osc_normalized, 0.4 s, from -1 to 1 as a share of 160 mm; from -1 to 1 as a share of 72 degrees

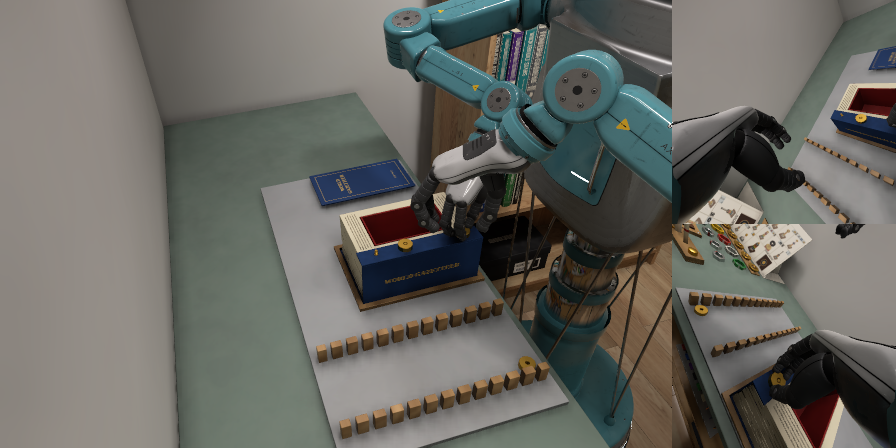R 368 55 129, -1 1 -100, 91 42 0, 16, tips 13 31 124, 25 61 125, 6 63 125. L 482 229 311, 0 0 -100, -90 43 0, 46, tips 15 -16 124, 24 -77 125, 7 -77 125. Base. Camera 756 698 748, -18 -75 -64, -96 28 -5

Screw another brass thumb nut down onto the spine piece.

[0.001, -0.001, -0.004, 0.001, 0.000, -0.323, 0.98, 0.009, -0.003, 0.003, -0.002, -0.010, -0.003, 0.000, 0.000, 0.000, 0.000, 0.000, 0.000, 0.000, 0.000, 0.000, 0.05, 0.000, 0.000, 0.000, 0.000, 0.000, 0.000, 0.000, 0.000, 0.000, 0.000, 0.000, 0.000]
